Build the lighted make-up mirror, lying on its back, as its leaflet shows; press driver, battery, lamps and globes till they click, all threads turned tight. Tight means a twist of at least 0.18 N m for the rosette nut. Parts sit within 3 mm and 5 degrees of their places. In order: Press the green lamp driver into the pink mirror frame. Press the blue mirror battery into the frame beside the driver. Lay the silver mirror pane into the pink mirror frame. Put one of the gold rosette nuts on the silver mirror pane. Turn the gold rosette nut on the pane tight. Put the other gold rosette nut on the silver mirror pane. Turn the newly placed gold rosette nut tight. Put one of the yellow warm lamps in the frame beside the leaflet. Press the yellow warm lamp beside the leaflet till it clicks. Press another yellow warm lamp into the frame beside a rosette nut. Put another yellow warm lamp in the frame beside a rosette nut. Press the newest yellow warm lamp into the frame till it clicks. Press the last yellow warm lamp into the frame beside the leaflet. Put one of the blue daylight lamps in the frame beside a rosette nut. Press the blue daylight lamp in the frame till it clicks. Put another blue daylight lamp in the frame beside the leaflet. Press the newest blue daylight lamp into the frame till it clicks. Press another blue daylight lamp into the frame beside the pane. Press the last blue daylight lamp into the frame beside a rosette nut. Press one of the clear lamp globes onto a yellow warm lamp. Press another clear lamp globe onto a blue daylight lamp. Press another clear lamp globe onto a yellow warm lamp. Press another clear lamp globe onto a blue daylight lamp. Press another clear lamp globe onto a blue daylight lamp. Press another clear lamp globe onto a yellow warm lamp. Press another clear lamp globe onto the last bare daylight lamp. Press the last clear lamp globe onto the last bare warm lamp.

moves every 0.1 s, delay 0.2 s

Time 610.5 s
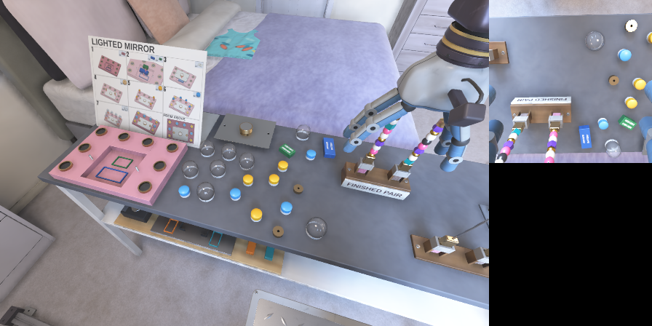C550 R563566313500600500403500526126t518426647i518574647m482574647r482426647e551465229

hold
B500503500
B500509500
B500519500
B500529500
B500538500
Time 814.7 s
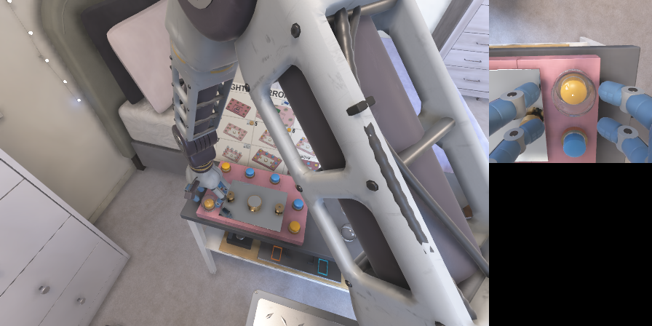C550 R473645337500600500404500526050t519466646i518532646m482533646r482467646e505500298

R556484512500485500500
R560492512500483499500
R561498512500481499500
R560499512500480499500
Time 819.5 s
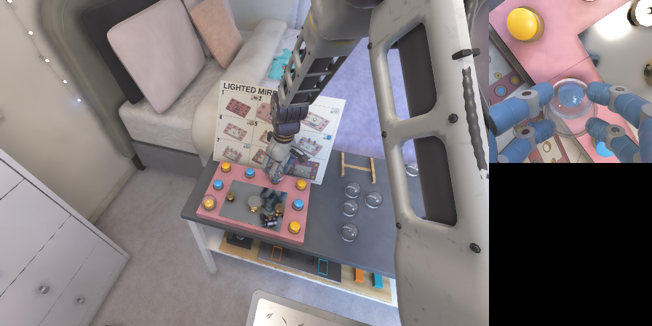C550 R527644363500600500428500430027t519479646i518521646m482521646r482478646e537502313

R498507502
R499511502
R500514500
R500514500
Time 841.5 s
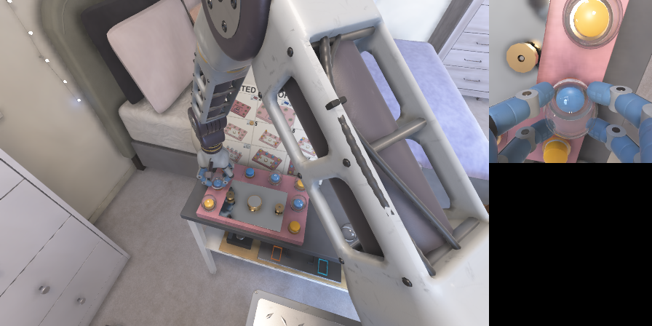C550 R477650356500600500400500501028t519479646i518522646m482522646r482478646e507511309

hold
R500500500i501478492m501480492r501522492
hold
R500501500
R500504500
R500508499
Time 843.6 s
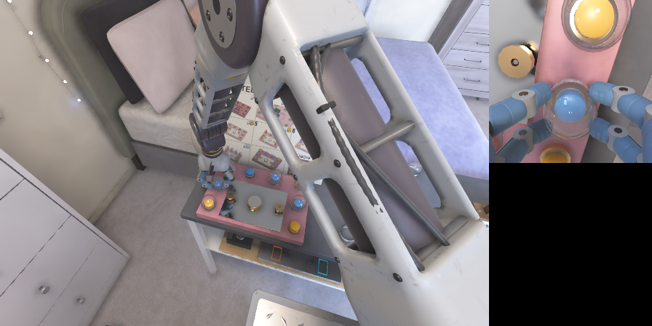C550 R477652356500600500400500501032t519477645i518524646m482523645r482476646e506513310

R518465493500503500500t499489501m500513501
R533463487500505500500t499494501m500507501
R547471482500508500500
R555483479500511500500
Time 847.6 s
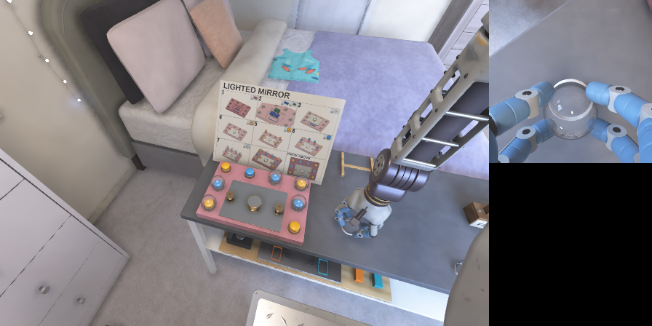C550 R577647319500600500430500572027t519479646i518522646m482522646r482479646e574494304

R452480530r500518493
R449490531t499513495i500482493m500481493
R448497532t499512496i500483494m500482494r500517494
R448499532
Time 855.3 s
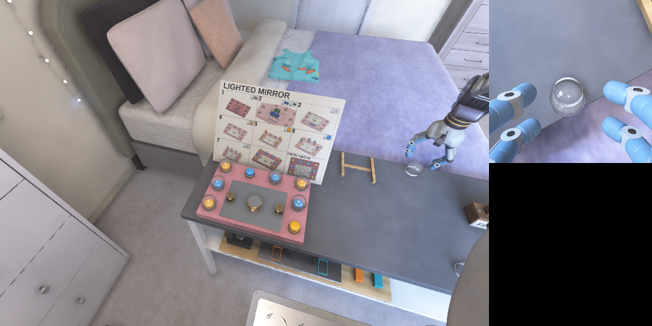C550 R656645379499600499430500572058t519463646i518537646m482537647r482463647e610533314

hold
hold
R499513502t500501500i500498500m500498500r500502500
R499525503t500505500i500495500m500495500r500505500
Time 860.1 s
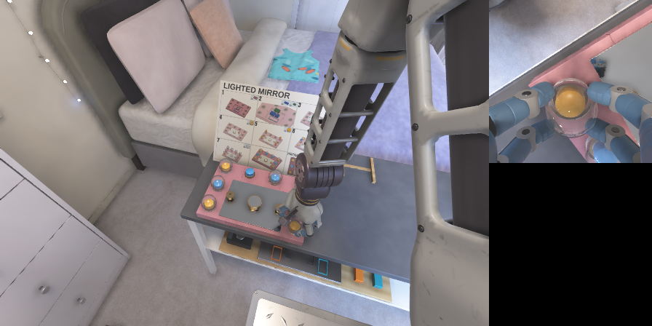C550 R538651319500600500430500572028t520479645i518523646m482521646r482478646e540495307

Rt499517494i502475490m502475490r502526490
R500501500t499516494i502475490m502476490r502525490
R500506500i502476491m502476491r502525490
R500511499i502477491m502477491r502524490
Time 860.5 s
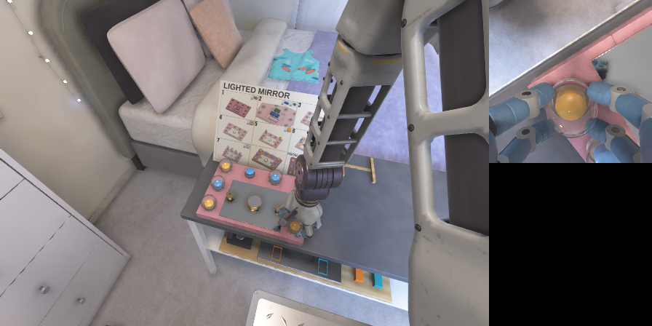C550 R538652318500600500430500572028t519479646i518523646m482521646r482478646e540496308

R500515499t500515494
R500520498t500516494i500475490m500475490r500526490
R500520498t500520493i500470488m500470487r500530487
Rt499527488i500460480m500461479r500540479
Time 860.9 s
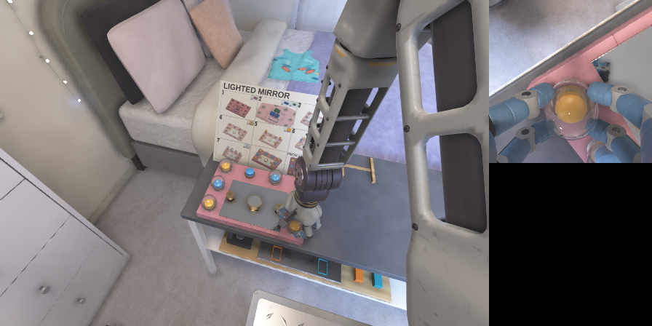C550 R538653319500600501430500572028t519479645i518523645m482521645r482479645e540497309

Rt499531484i500455475m500456474r500545473
Rt499532484i500454474m500455474r500545473
R500515498t499532483i500454473m500455472r500546472
R500503499t498533483i500453472m500454472r500547471
R500488500
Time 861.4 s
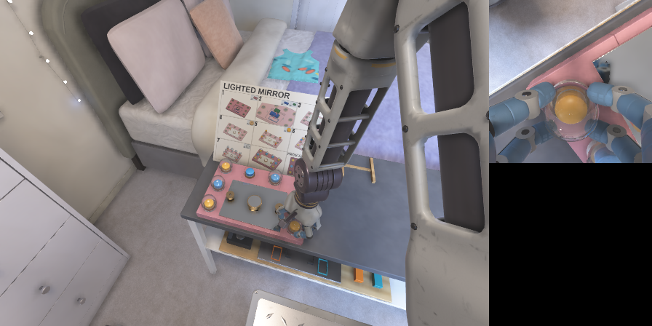C550 R538653319500600501430499571026t520480644i518522644m482521644r482479644e540497310

R500478500m500454471r500547470
R499473501t499532483i500454473m500455472r500546471
R496479507500501500500t499530485i500455475m500456474r500544473
R491485513500502500500t499529486i500457476m500458476r500543475
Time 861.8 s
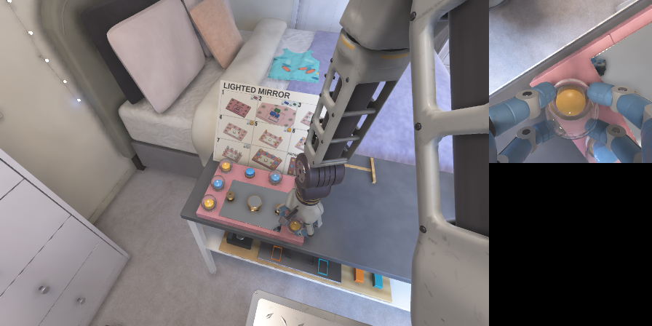C550 R538648318500600500430500572026t520480644i518523644m482521644r482480645e541493305

R483490527500506500500t498528486i500458477m500459477r500542476
R475493540500511500500t498528487i500458478m500460478r500541477
R469497549500515500500t498527487i500459479m500461479r500540478
R467498552500517500500i500460479
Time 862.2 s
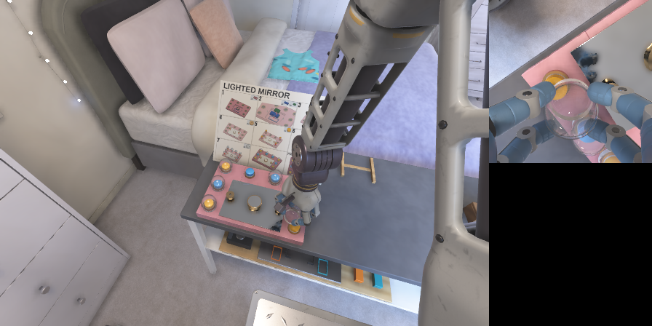C550 R534641325500600500434500575027t520480644i518523645m482520645r482479645e539488299

R467500553500518500500t499526488i500461480m500462480r500539479
R467502552500518500500t499525488i500461481r500538480
R468504551501517501500i500462481m500463481
R470506548501514501500t498525489r500537481
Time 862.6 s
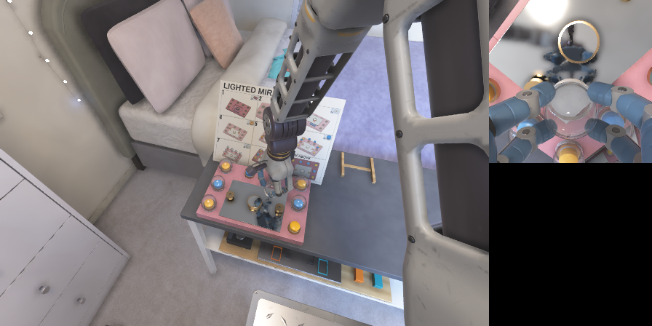C550 R520640346500600500454501589027t520480645i518523645m482521645r482479645e532494305

R476508538501510500500
R483509526501506500500
R492505513t499524489i500463482m500464482
R498502504i500464483m500465483r500536482
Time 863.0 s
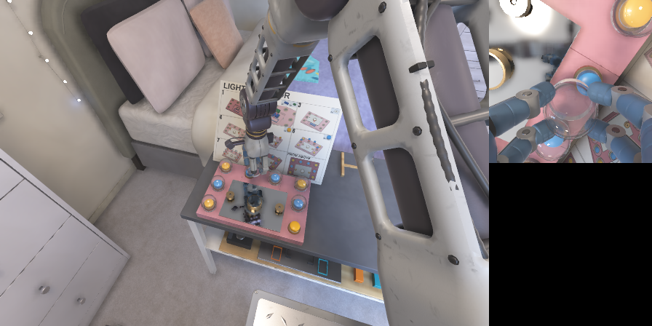C550 R507643366500600500473500596027t520480645i518523645m482521645r482479645e526505313

hold
Rt498523490m500466484r500535483
R500502500i500465484
R500512500m500467484r500534483
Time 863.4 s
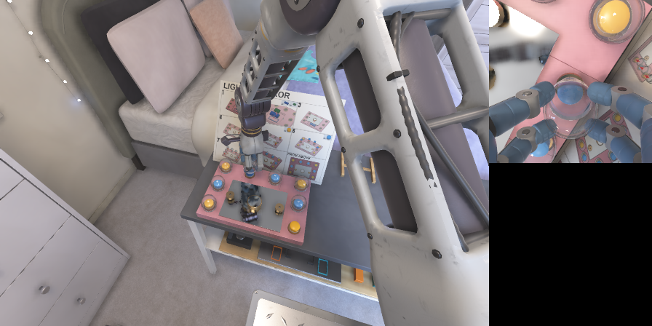C550 R504644369500600500475500597027t520480645i518523645m482521645r482479645e524508315

R501521499
R501520499
R500514500t499522491i500466485r500534484
hold
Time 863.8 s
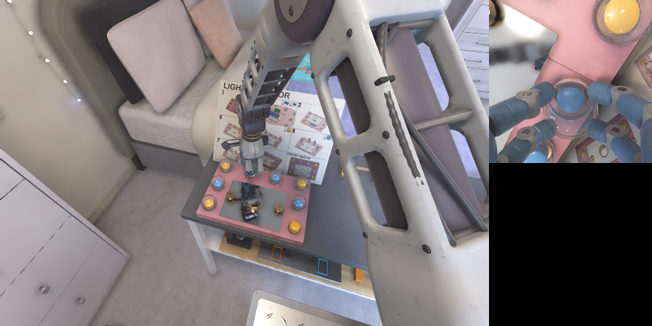C550 R505649369500600500475500597027t520480645i518523645m482521645r482479645e524511317

R500506500
hold
Ri500467486m500468485r500534484
R500504500
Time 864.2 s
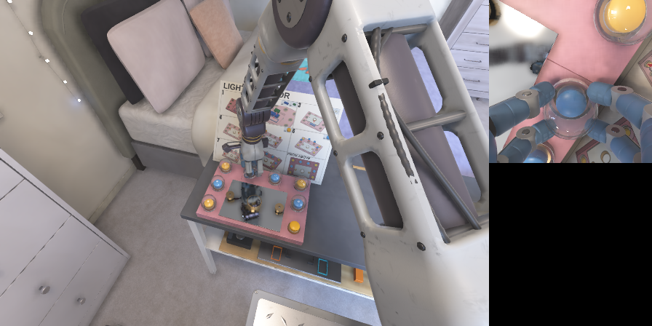C550 R505651370500600501475499597027t520480645i518522645m482521645r482479645e523512318

R500501500
R500495500
R500487499t499521491i500468486m500469486r500533485
R499482499r500532485
R499487500m500470486
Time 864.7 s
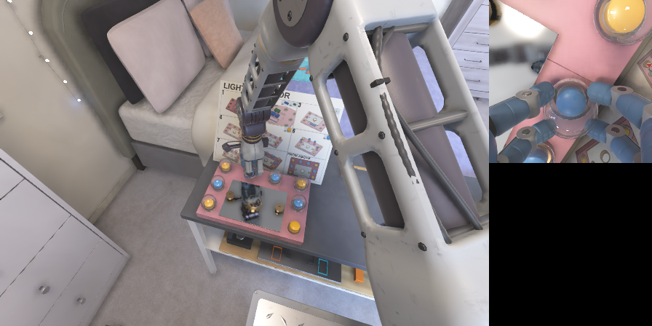C550 R505650369500600501475499597027t520479645i518523645m482521645r482479645e524512317

Ri500469486
hold
hold
R500508500
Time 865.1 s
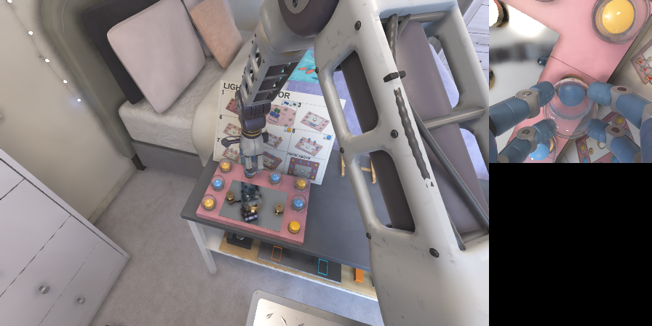C550 R504645369500600501475499597027t520479645i518523645m482521645r482479645e524508315

R500516500m500470487r500531486
R500515501
R500508500
R499503500
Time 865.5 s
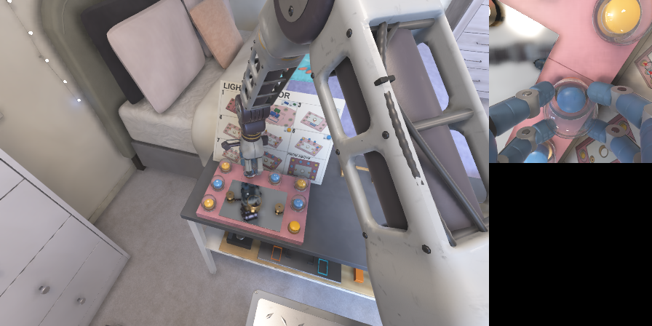C550 R504650369500600500475500597027t520480645i518523645m482521645r482479645e524511317

R498502500
R500502501t498520492i500470487m500471487
R502501501
R502501500
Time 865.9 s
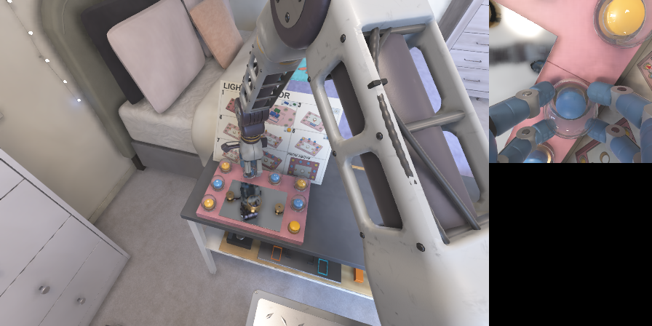C550 R504651369500600501475499597027t520480645i518523645m482521645r482479645e523512318

R501500498
R500501499r500530487
hold
R500502500
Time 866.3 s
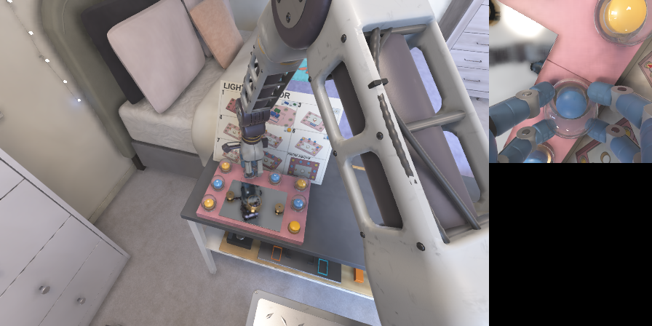C550 R505651369500600501475499597028t520479645i518523645m482521645r482479645e523512318

Rt499519492m500472488
R500501500i500471488
Rr500529487
hold
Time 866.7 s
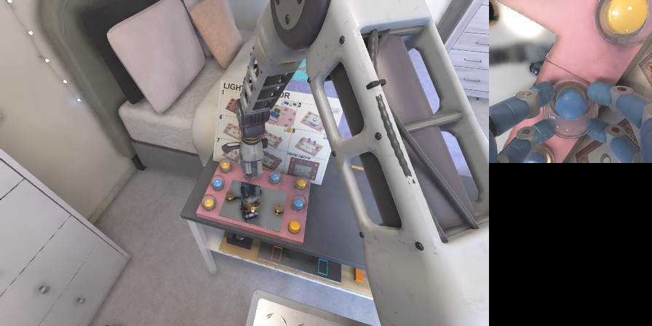C550 R504652369500600501475499597028t520479645i518523645m482521645r482479646e523513318

hold
R500505499
R500509499
R501512499499500500500
R501516498t499520492i500470487m500471487r500530487
R501516498
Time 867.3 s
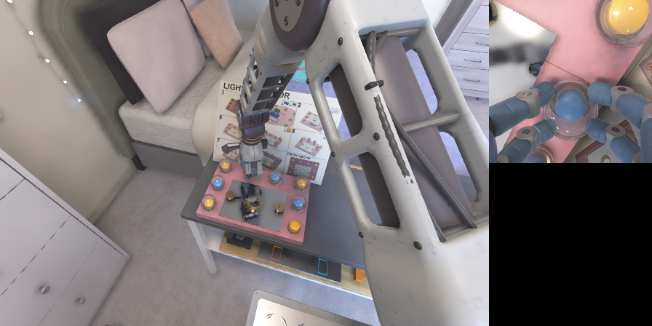C550 R504653370500600501475499597027t520480645i518523645m482521645r482479645e523513318

Ri500468487m500469487r500532486
Rt498521491i500468486m500469486r500532485
Ri500467486r500533485
R501514498t499516494i500475490m500476490r500525490
R501508499t500506499i500491498m500491498r500509498
R500502499t500499500i500500501m500500501r500500501
R500501499
R500500499t500499500i500500499m500500499r500500499
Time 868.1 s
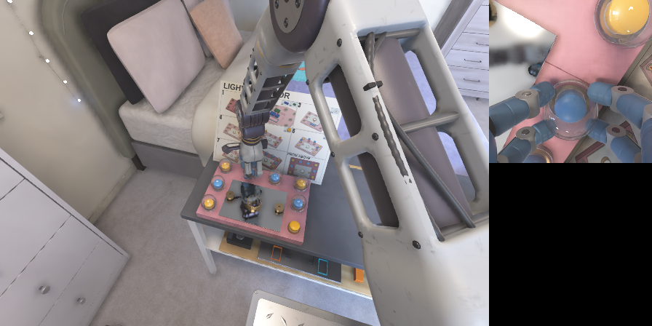C550 R504653370500600500475500597028t520479645i518523645m482521645r482479645e523514319

R500500500i500500499m500500499r500500499
R501498500t500497499i500501499m500502499r500498499
R502486499t499492500i500506500m500507500r500492500
R505474497t499487501i500512501m500513501r500487501
R517465490t499489501i500513501m500512501
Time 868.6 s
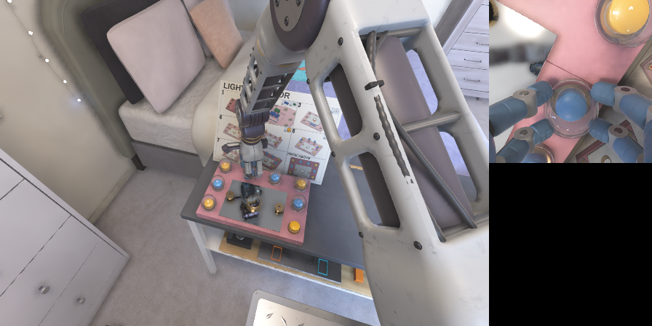C550 R504652369500600500475500597034t520477645i518526645m482524645r482476645e523513318

R532463483i500506501
R545470476
R553483472m500501500
R557493470
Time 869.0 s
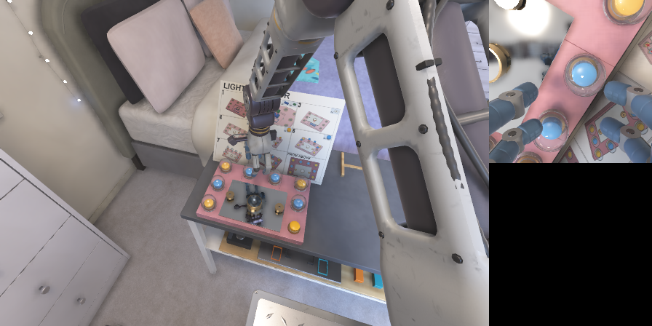C550 R512639365500600500475500597058t519464646i518538646m482536646r482465646e529501311

R557497469
R557500469t499500501
R558500469
R558500469
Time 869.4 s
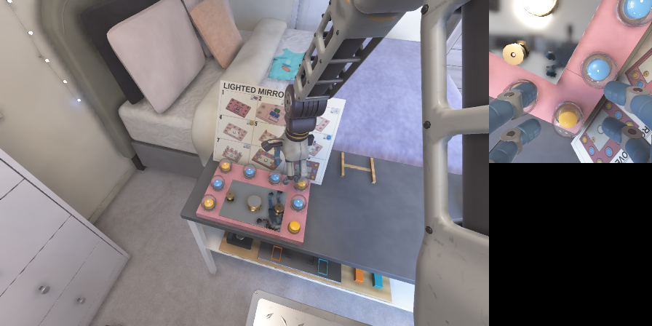C550 R533634355499600500475500597058t519463646i518537647m482537646r482464646e543491304

R558500469
R557501469
R557500469
R558500469
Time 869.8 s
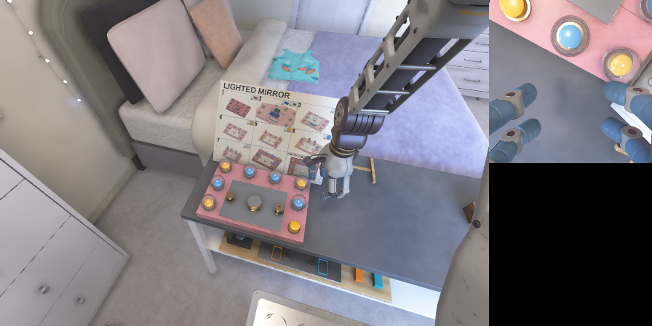C550 R561634340499600500475500597058t518463647i518537647m482537646r482464646e558487298

R558500469
R558500469
R558500469
R558500469
